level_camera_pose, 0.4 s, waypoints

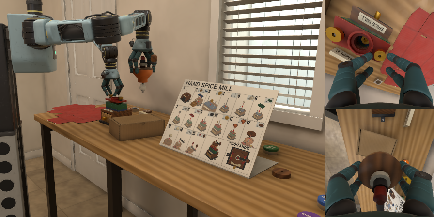R -89 104 1295, 0 100 0, 75 0 67, 76, tips 19 -45 131, 19 47 131, -19 47 131, -19 -45 131. L -271 253 1555, 3 100 7, -93 0 36, 29, tips 19 23 131, 19 -23 131, -19 -23 131, -19 22 131. Base. Camera 406, 0 21 98, 100 -1 0
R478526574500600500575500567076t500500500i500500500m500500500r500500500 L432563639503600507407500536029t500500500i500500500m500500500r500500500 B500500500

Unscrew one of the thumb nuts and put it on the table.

R478526574500600500575500567061t500527496i504456491m504457491r504541492 L434563637506600505432500573029i500501500
